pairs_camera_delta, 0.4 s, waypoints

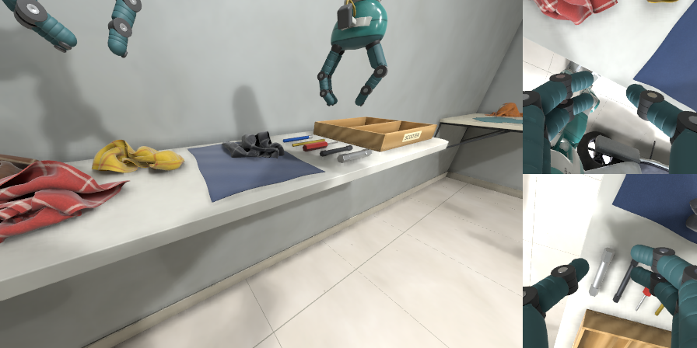R 177 -161 366, 1 91 41, -78 -25 57, 38, tips 0 -28 146, 12 27 147, -12 27 147. L -188 -151 191, 1 90 43, 58 -36 74, 30, tips 0 24 146, 12 -23 146, -12 -23 146. Base. Head -15 25. Camera 168, 0 -91 -42

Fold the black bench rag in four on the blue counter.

R: position x=-125 y=-12 z=+49 rotation rx=+1.0 ry=+25.1 rz=+11.6 grip=+1 thumb thumb_x=+0 thumb_y=+0 thumb_z=+0 index index_x=+0 index_y=+0 index_z=+0 middle middle_x=+0 middle_y=+1 middle_z=+0 | L: position x=+0 y=+0 z=+0 grip=+1 index index_x=+0 index_y=+0 index_z=+0 middle middle_x=+0 middle_y=+0 middle_z=+0 | head pan=-0.1 tilt=+0.0
